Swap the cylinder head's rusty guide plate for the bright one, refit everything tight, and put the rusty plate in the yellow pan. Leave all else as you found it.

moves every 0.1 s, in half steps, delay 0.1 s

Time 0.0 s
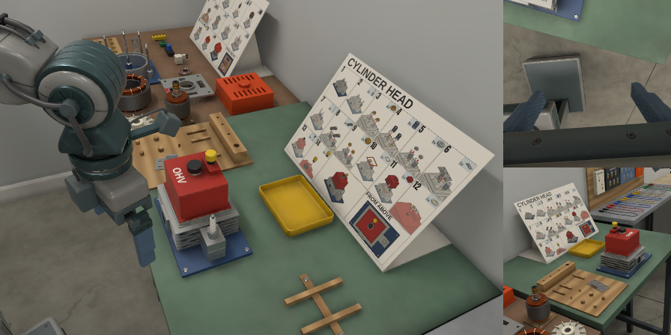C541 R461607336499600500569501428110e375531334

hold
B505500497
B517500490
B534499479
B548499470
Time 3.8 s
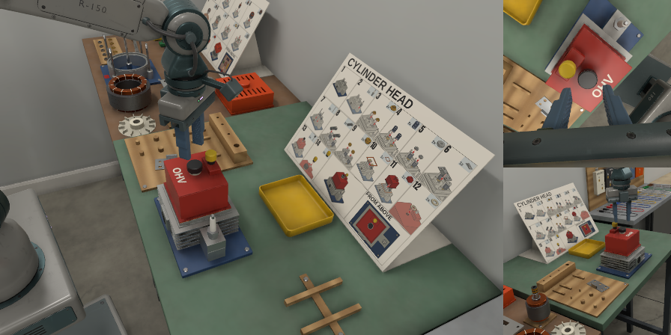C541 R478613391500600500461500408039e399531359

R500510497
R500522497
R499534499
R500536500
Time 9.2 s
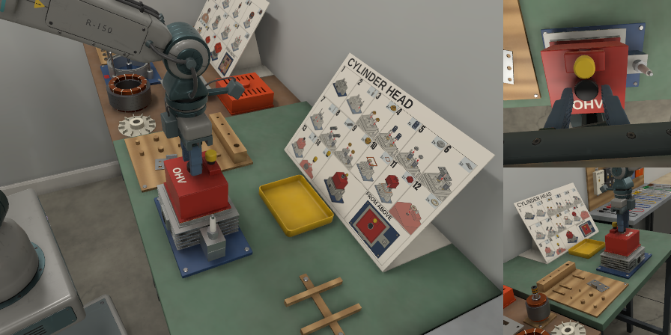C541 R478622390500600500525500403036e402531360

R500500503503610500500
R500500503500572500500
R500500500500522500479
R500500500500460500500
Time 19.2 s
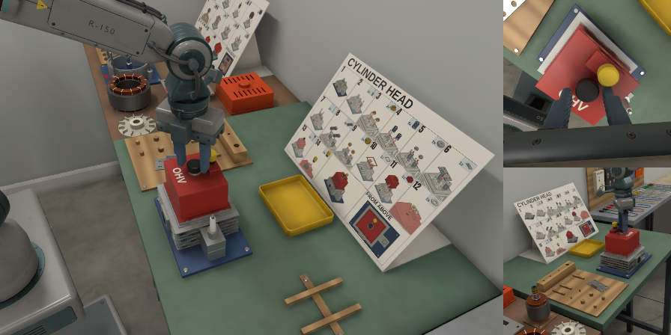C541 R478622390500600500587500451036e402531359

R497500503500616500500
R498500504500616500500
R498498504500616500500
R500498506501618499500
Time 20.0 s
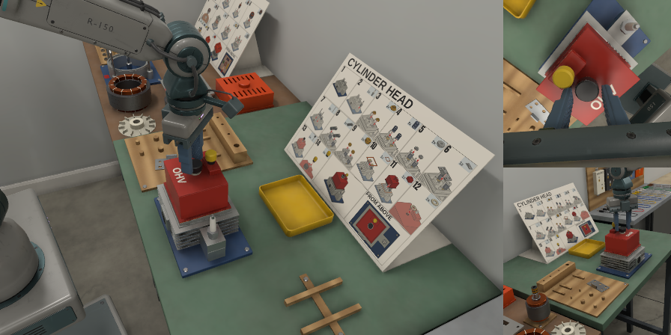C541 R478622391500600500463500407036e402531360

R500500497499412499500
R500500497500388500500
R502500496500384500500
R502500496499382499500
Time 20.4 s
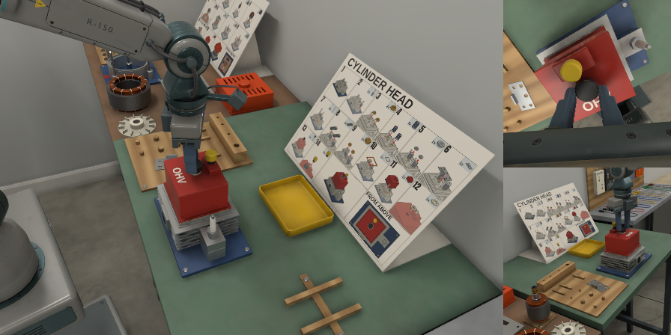C541 R478622390500600500522500402028e402531360

R503500497499382499500
R503500497499384499500
R503500497499392499500
R501500499499428499500
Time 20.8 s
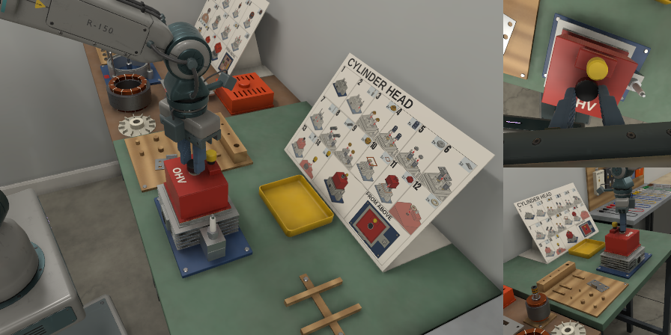C541 R478622390500600501586501449028e402531359

R500500500499476499510
R499500501499540499508
R497500503499588499500
R497500503500612500500
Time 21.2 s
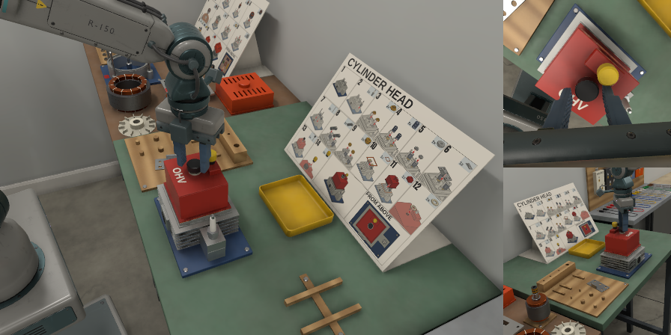C541 R478622390500600500587500451036e402531360

R499500501500616500500
R498500504500616500500
R498500504500616500500
R498500504501616499500
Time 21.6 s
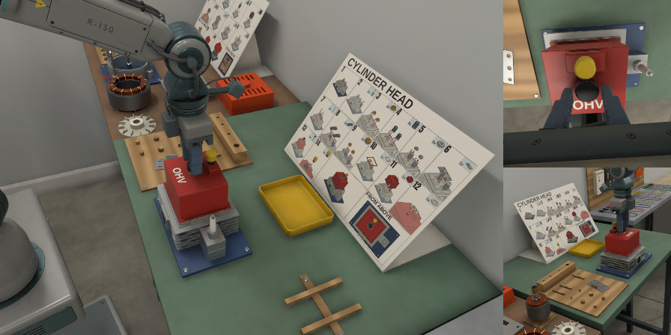C541 R478622391500600500524500403036e402531360

R500500503501610499500
R501500501500572500500
R501500501501530501500
hold
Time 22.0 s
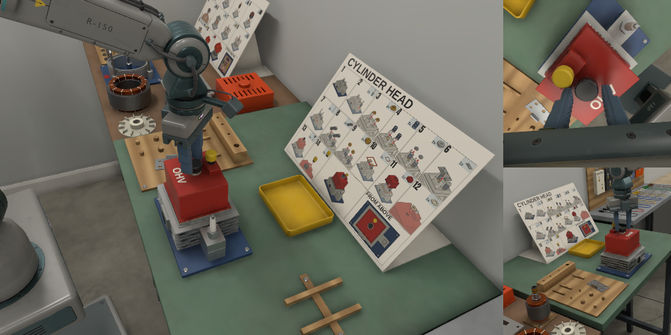C541 R478622391500600500463500407036e402531360

hold
R499500499499454499479
R500500497499408499500
R499500496499384499500
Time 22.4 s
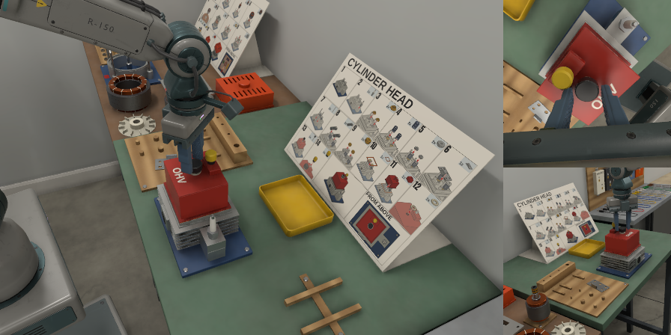C541 R478622391500600500482500402028e402531360

R500500497500384500500
R502500496499384501500
R502500496497384500500
R503500497497382500500
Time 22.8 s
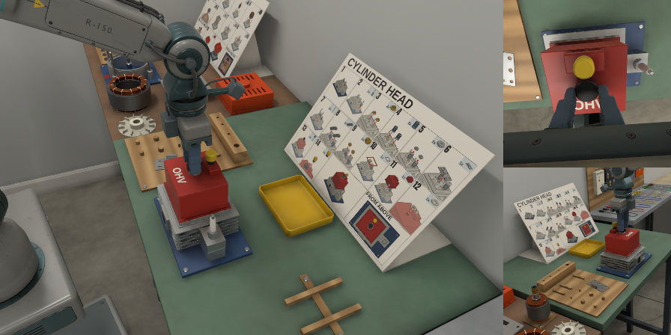C541 R478622390500600501559501419028e402531360

R503500497499390499500
R501500499499428499500
R500500500499478499510
R499500501499540499508
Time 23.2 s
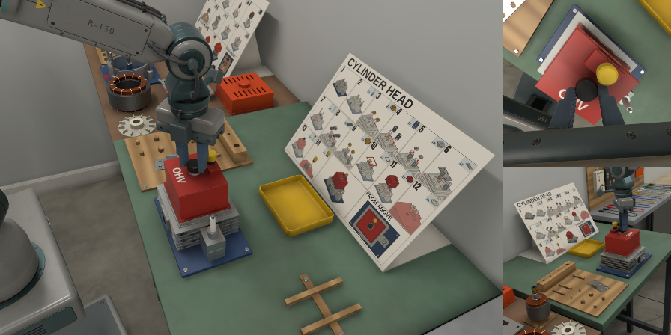C541 R478622390500600501595501468031e402531360

R497500503499588499500
R497500503500612500500
R497500503501616499500
R499500501501616499500
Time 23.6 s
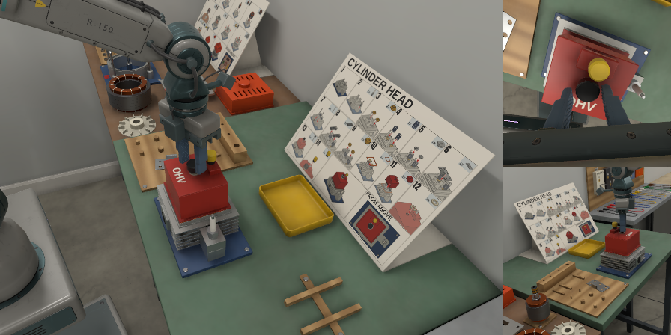C541 R478622390500600500561500421036e401531360

R498500504500616500500
R500500506501616501500
R501500504503610500500
R501500501501572499500
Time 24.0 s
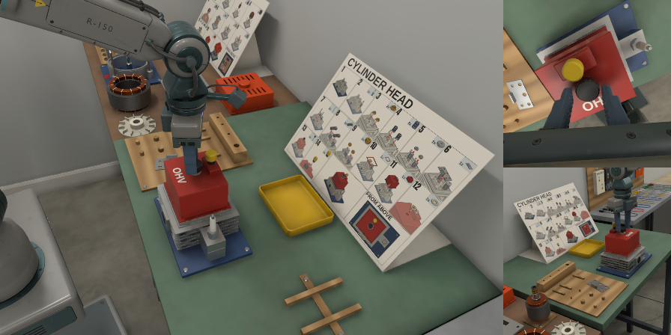C541 R478622391500600500484500401036e402531360

R500500500500522500479
R500500497500460500500
R500500497500414500500
R500500497500388500500
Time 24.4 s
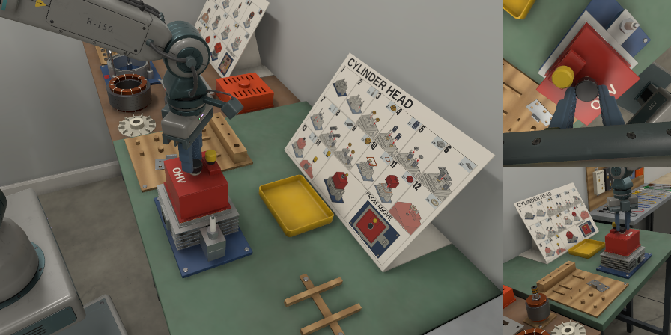C541 R478622391500600500482500402028e401531360

R502500496499382501500
R502500496497382500500
R503500497499384499500
R503500497499384499500
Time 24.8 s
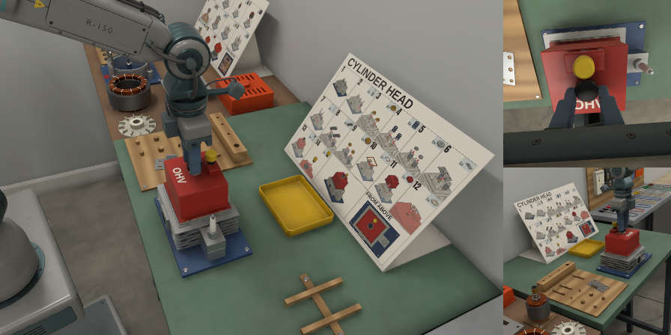C541 R478622390500600501559501419028e402531360

R504500499499390499500
R503500500499428499500
R501500501499478499510
R497500503499540499508
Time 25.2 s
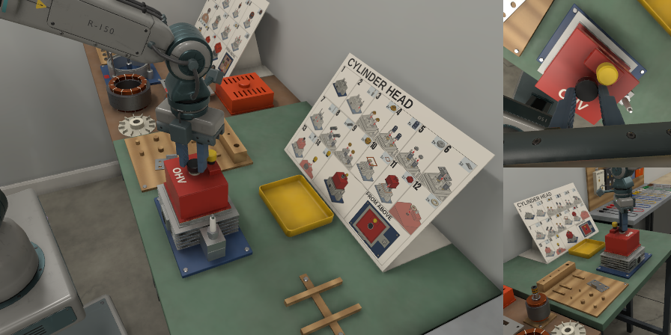C541 R478622390499600501595501468028e402531360

R497500503499586499500
R496500501500612500500
R499500501500618500500
R497500503500618500500
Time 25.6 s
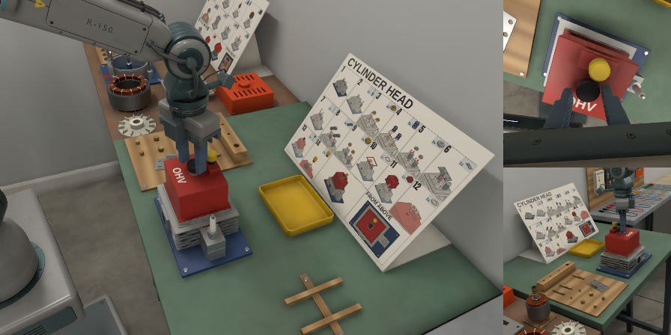C541 R478622390500600500561500421036e401531360

R498500504500616500500
R500500503501616499500
R501500504501610499500
R500500503500572500500
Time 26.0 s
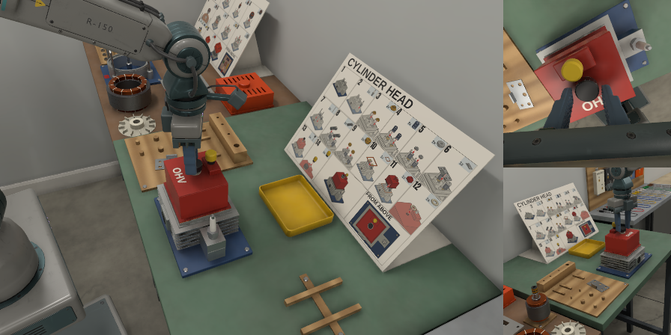C541 R478622391500600500484500401036e401531361

R501500501500522500479
R500500497500460500500
R500500497500412500500
R500500497500388500500
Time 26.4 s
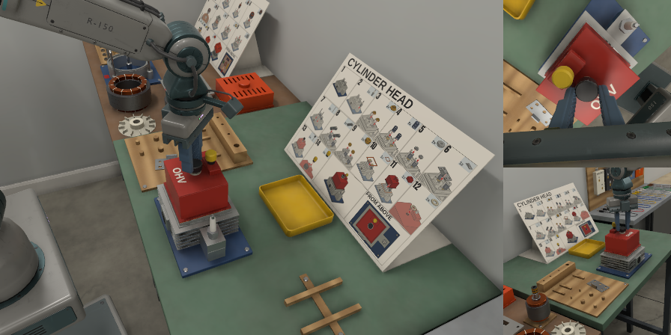C541 R478622391500600500482500402028e401531361

R502500496500384500500
R502500496500382500500
R503500497500382500500
R503500497497384500500
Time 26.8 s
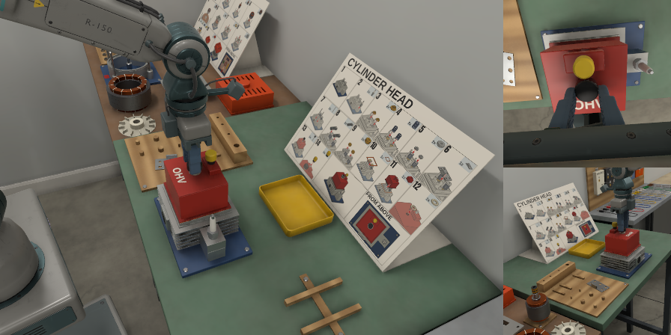C541 R478622390500600500559500419028e401531360

R504500499497392500500
R503500500499428499500
R501500501500476500510
R499500501500540500508
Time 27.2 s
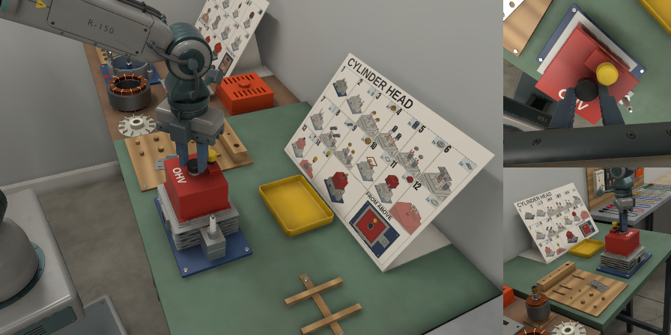C541 R478622390500600500595500468031e402531360

R497500503500588500500
R496500501500612497500
R497500503501616499500
R497500503500616500500
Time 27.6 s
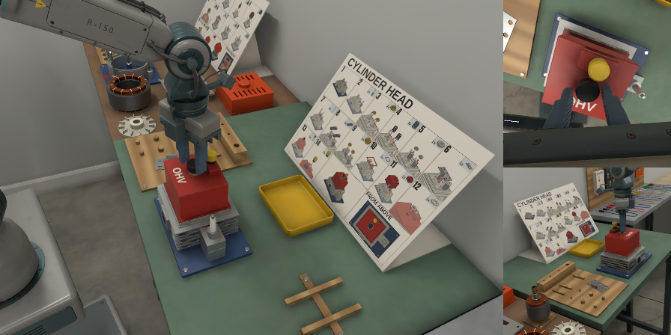C541 R478622390500600500561500421036e401531360

R498500504501616501500
R501500504500618500500
R501500504501610499500
R500500503500572500500
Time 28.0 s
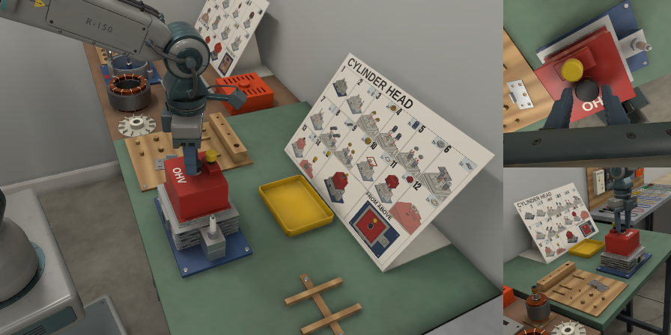C541 R478622391500600500484500401036e401531361

R500500500500522500479
R500500497500460500500
R500500497500412500500
R502500496500388500500
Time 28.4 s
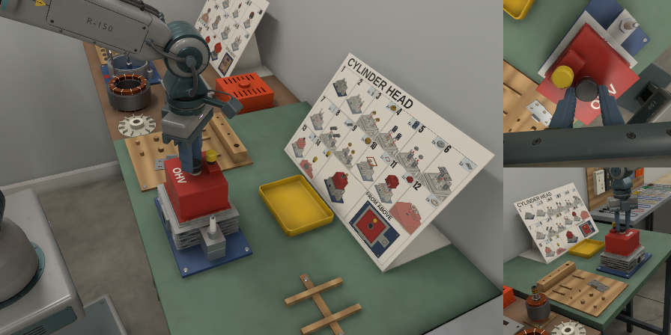C541 R478622391500600500481500402028e401531361

R502500496500382500500
R503500497500382500500
R503500497499384499500
R504500499499384499500
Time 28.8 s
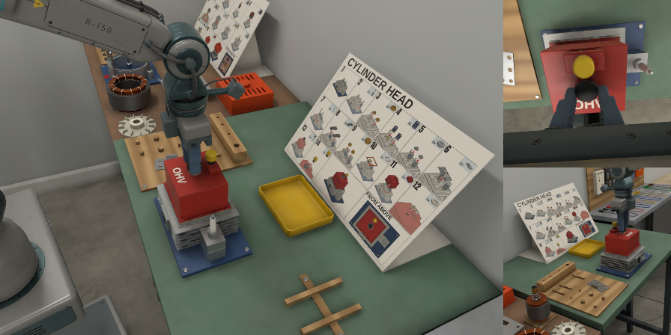C541 R478622390500600500559500419028e401531360

R504500499497390500500
R503500500499428499500
R500500503499478499510
R497500503499540499508
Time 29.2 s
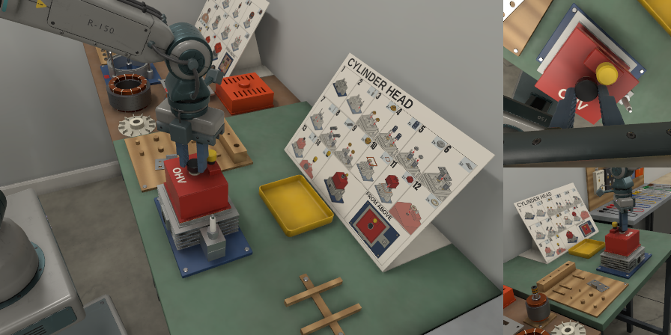C541 R478622389500600500595500468028e402531360

R496500504500586500500
R497500503501612499500
R499500501501618499500
R497500503500618500500
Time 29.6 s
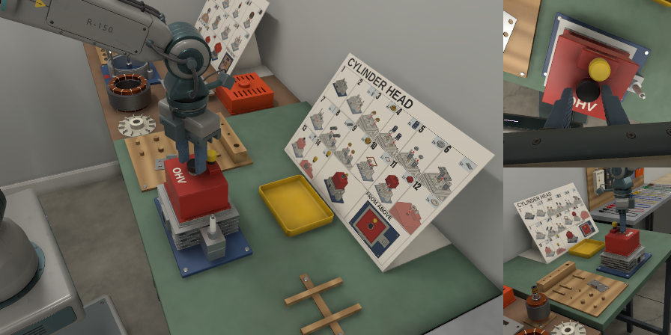C541 R478622390500600500561500421036e401531361

R498500504500616500500
R501500504500616500500
R501500504501610499500
R500500503503572500500
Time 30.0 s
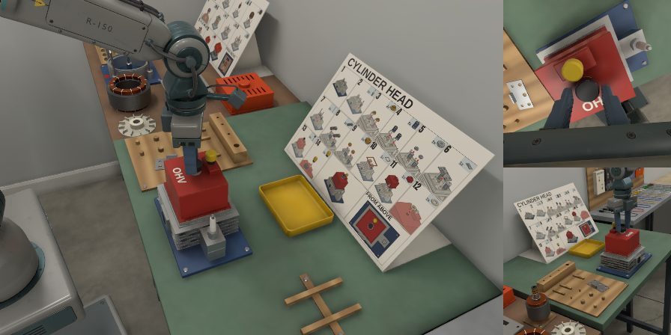C541 R478622391500600500484500401036e401531361

hold
R501500499500504500500
hold
R500500500
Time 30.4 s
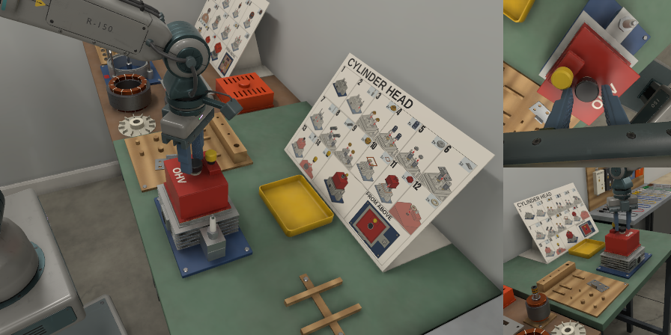C541 R478622391500600500463500407036e401531361

R499500499500492500479
R499500499500454500500
R500500497499414501500
R499498496499390501500
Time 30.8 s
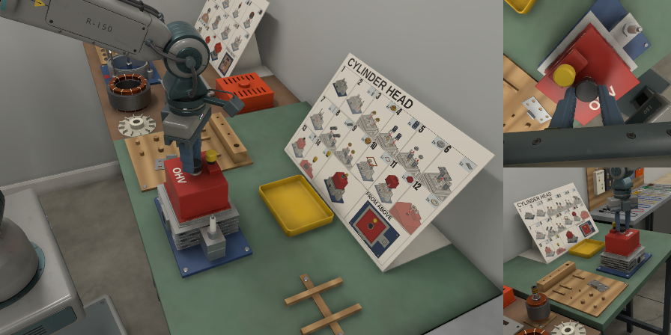C541 R478622391500600500492500400028e401531361

R502500496500384500500
R502500496499382499500
R503500497499382499500
R503500497497384500500
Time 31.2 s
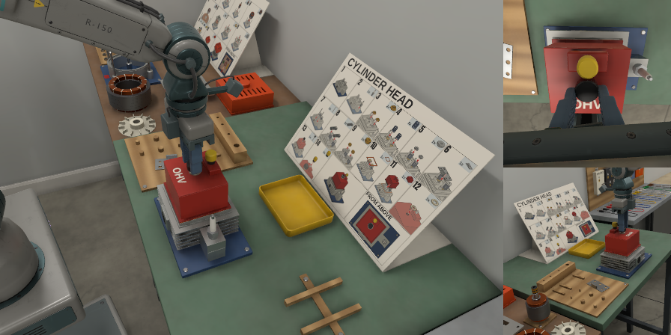C541 R478622390500600501567500426028e401531360

R504500499497390500500
R503500500499428499500
R500500500499478499510
R499500501500540500508
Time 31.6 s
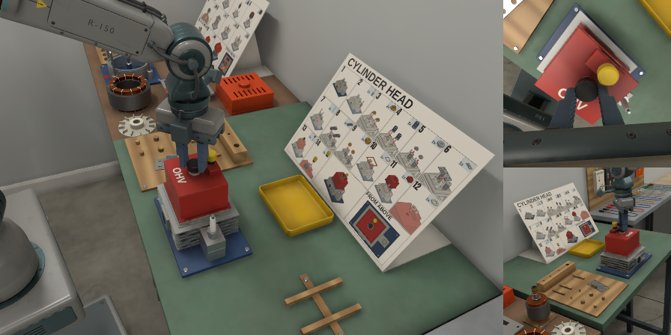C541 R478622390499600500594501467034e402531361

R496500504501586499500
R497500503501612499500
R497500503500618500500
R500500503500618500500
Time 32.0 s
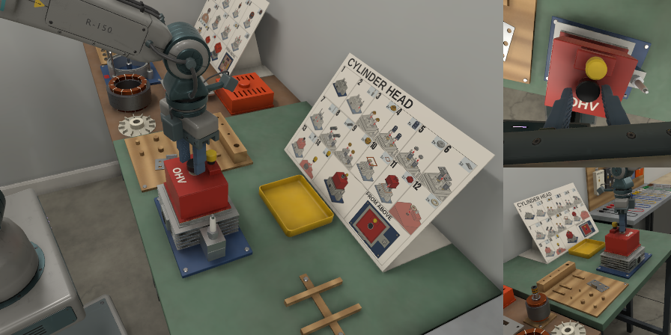C541 R478622390500600500552500415036e401531361

R498500504500616500500
R498498504500616500500
R500500503500610500500
R501500501500572500500
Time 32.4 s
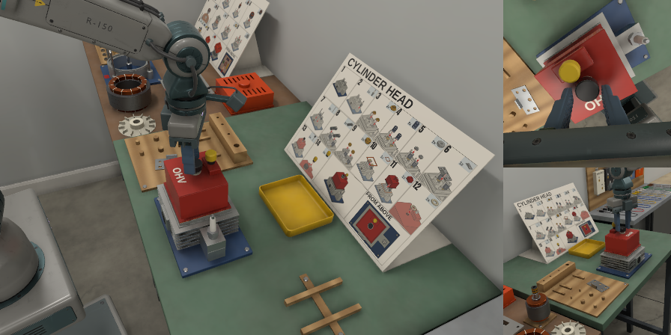C541 R478622391500600500475500403036e401531361

R500500500500522500479
R499500499500460500500
R500500497500412500500
R500500497500388500500
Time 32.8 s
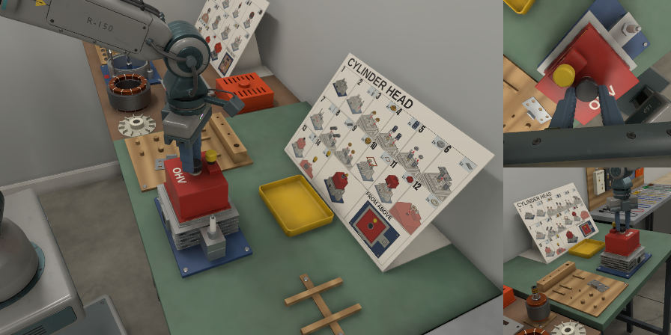C541 R478622391500600500491500400028e401531361

R502500496500382500500
R503500497500382500500
R503500497500384500500
R503500497500384500500
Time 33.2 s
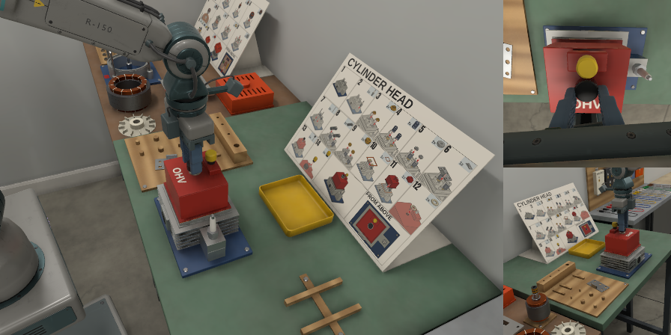C541 R478622390500600500567500425028e401531361

R503500500499390499500
R503500500499428499500
R500500500500478500510
R497500503500540500508
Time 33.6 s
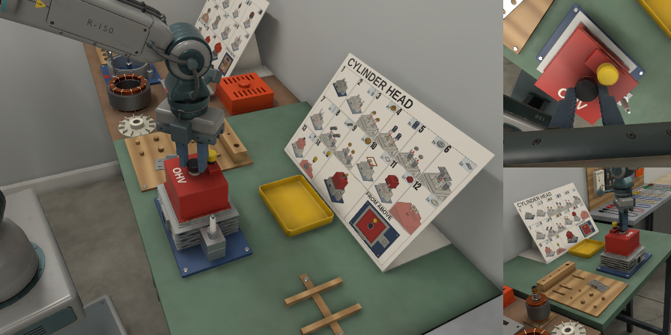C541 R478622390500600500594500467038e402531361

R497500503500586500500
R497500503500612500500
R497500503500616500500
R497500503500618500500
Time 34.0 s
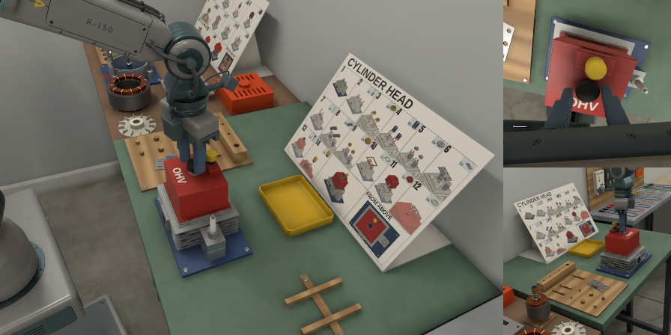C541 R478622390500600500552500415036e401531361

R500500503500618500500
R501500504500616500500
R501500504500608500500
R500500503501572499500
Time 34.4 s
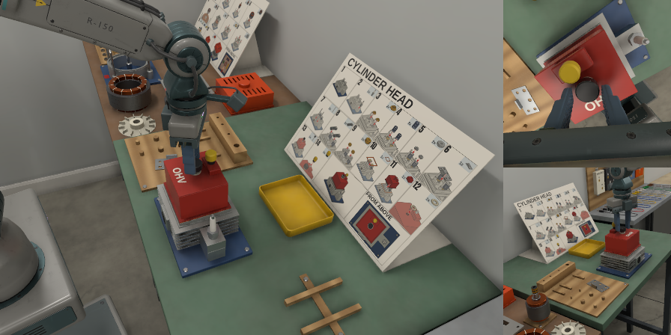C541 R478622391500600500475500403036e401531361

R500500500501522499479
R499500499500460500500
R500500497499412501500
R499500496499388501500
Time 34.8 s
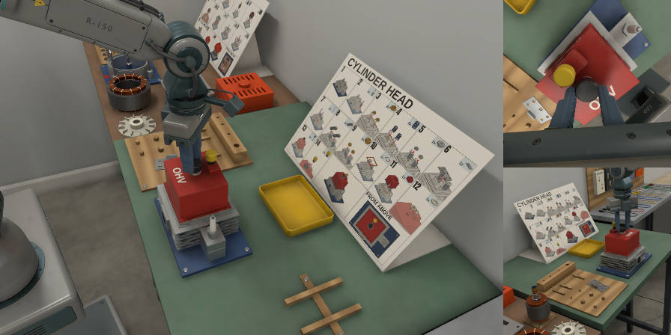C541 R478622391500600500491500400028e401531361

R502500496500384500500
R502500496499384499500
R503500497497382500500
R503500497497382500500
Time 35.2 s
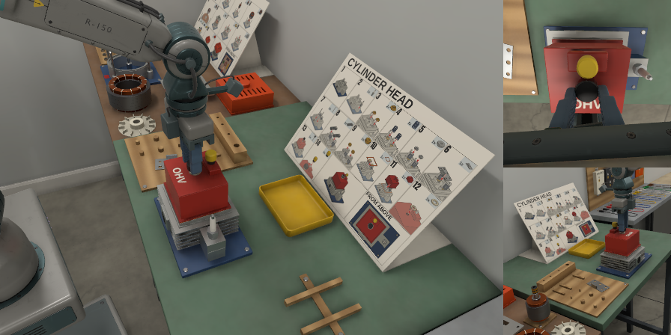C541 R478622390500600500567501425028e401531361

R504500499499390499500
R503500500499428499500
R500500500499478499510
R499500501500540500508
